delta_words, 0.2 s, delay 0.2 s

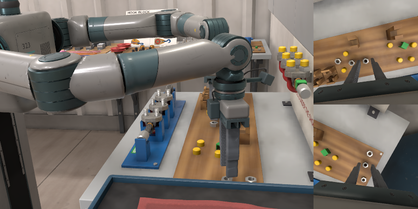R 138 402 716, 0 100 0, 8 0 -100, 40. L 160 404 1056, 0 100 0, -28 0 -96, 40. Camera 447, -2 33 95, 100 6 0

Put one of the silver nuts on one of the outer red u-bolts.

R up 3 away 1 cw 3 L right 2 down 12 away 1 ccw 3
